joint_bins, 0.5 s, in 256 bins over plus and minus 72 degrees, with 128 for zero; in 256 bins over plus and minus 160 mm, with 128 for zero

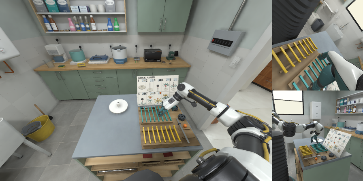R joints 2 72 99 104 -81 -81, 375 -443 145, 13 -6 -99, 7 100 -5, 96, tips 15 -12 123, 23 106 124, 6 106 125, -10 40 66, -21 39 59. Torso joints 455. Base. Camera 69 -44 692, 72 -34 -60, -43 -90 0

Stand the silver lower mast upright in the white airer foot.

128 131 126 130 122 135 255 128 128 128 128 128 128 128 128 128 128 128 128 128 128 128 128 128 128 128
